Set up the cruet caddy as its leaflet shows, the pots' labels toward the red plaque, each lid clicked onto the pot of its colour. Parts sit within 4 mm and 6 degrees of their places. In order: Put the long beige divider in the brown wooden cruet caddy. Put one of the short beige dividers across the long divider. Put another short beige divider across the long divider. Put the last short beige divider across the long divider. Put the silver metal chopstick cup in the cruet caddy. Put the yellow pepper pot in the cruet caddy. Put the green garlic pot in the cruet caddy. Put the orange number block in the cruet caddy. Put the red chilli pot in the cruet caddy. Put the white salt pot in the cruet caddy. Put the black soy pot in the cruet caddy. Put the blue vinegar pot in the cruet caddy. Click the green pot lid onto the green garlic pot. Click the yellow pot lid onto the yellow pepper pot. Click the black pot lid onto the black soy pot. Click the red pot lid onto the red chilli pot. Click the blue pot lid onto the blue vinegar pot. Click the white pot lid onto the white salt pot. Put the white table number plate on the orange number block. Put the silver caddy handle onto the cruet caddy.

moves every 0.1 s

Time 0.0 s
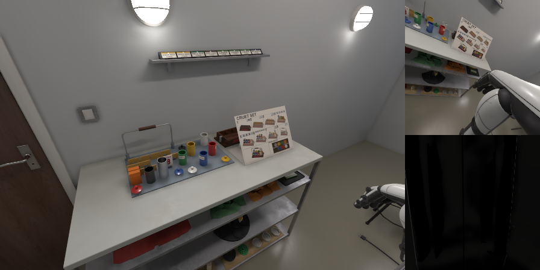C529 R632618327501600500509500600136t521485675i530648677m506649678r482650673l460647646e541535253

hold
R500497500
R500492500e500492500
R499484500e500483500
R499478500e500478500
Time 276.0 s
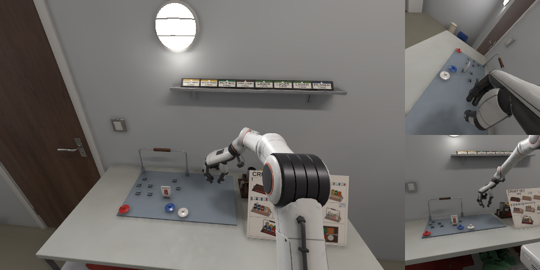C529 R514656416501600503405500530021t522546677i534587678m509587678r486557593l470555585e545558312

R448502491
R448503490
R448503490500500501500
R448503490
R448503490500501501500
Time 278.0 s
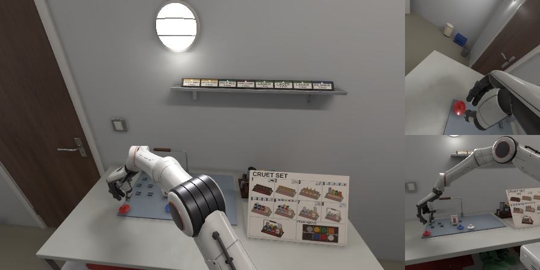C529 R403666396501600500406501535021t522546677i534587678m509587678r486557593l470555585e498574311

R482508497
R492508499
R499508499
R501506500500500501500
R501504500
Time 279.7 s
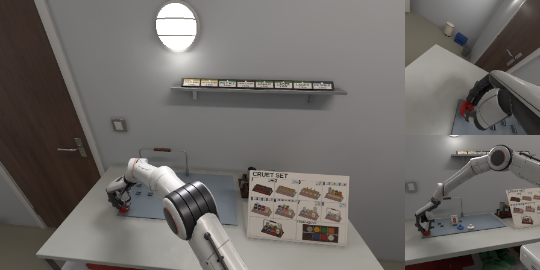C529 R400681396500600500406500535021t522546677i534587678m509587678r486557593l470555585e494582313

hold
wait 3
Rt500505500i500495500m500495500
hold
Rt500505500i500495500m500494500
Rt500504500i500495500m500494500
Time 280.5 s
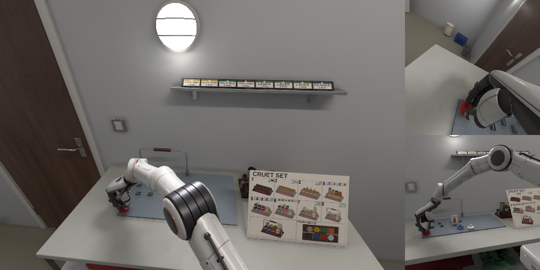C529 R400681396500600500406500535011t522550677i534583678m509582678r486557593l470555585e494582313

Rt500504500i500495500m500495500
Rt499500500i500495500m500494500
Rt500499500i500494500m500500499
Rt500505498i500498499m500497498
Rt501512497i499498499m500496498r499500497l500500497
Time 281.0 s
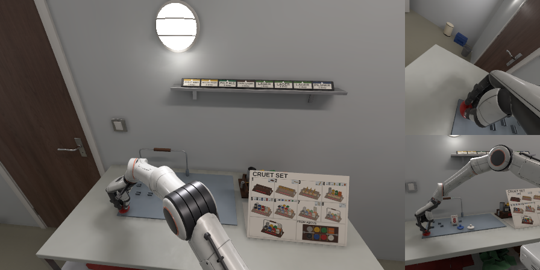C529 R400681396500600500406500535006t521550677i534576679m509579678r486557593l470555585e494582313

Rt501513496i499498498m500495498r500500496l501500496
Rt501511497r500500496l501501496
Ri499496498m499494497r500500496l501501496
Rr500500496l501501496
Rr500501496
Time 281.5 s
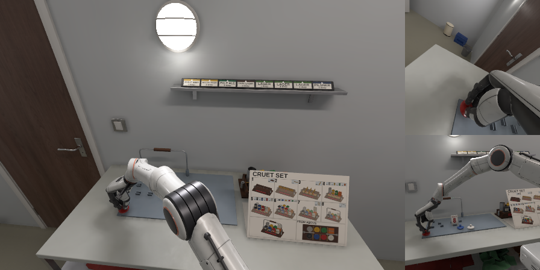C529 R400681396500600500406500535004t522553676i534578678m509578678r486557587l470557578e494582313

Rm500495498r500501496l500501497
hold
R501497499r499501496l500501497
R501494499
R501490499r499501497l500501497
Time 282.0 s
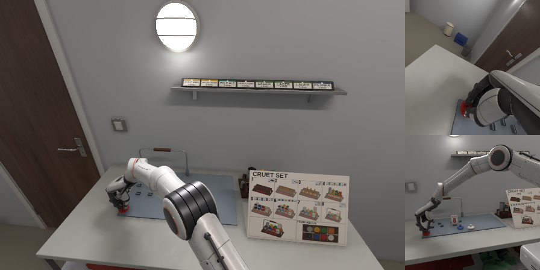C529 R400680396500600500406500535004t522553676i534578678m509578678r486558581l470558574e494581313

R501488499
R501490499r500502499l500501499
hold
hold
Rt500509498r499502499
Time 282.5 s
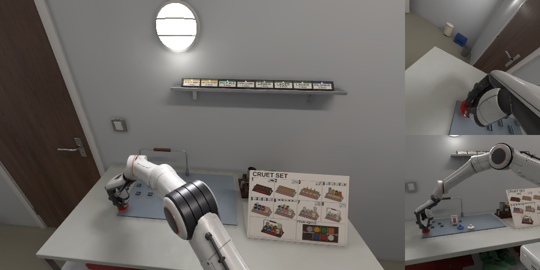C529 R400677396500600500406500535004t522553676i534578678m509578678r486560580l469559573e494580313

hold
R502495501
R503488507
R506480513
R510476518
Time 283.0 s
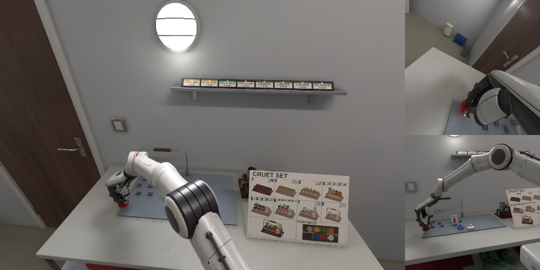C529 R401672399500600500406500535004t522553677i534578678m509579678r485561579l469559572e495581314

R517473521
R525475521
R534477520
R542482517
R547486514t499510497
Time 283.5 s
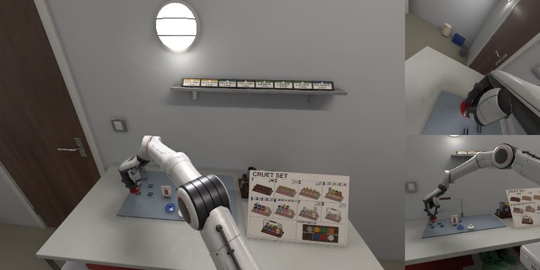C529 R416660411500600500406500535004t522553677i534578678m509579678r485561579l469559572e503578317

R550491511500500500500t500512496i499495498m500494497
R550494510t500513496i499494498m500493497
R551495510500500500500t500514495
R551495509i498494498
R551495508m499492496
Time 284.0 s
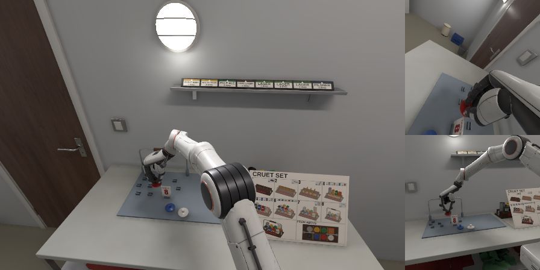C529 R443657417499600501406499535003t522554676i534578678m509579678r485561579l469559572e515569317

R551495508500500499500
R551495509
R551495509
R551495509
R549495509
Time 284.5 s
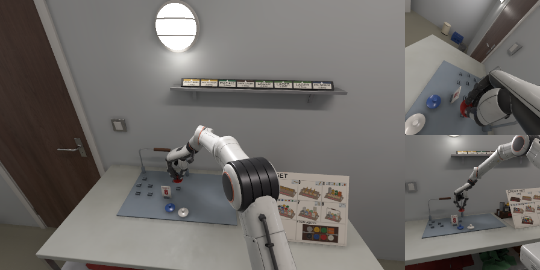C529 R471655423499600502406499535003t522554676i534578678m509579678r485561579l469559572e527565317

R544496508500500500500
R535497506
R529498504500500499500
R519499503
R508499501
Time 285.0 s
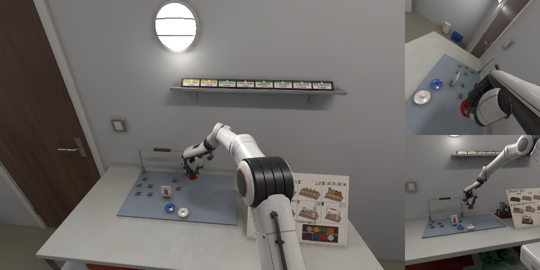C529 R488654426499600502406499535003t522554676i534578678m509579678r485561579l469559572e534566319

hold
hold
hold
B500493500
B500481500
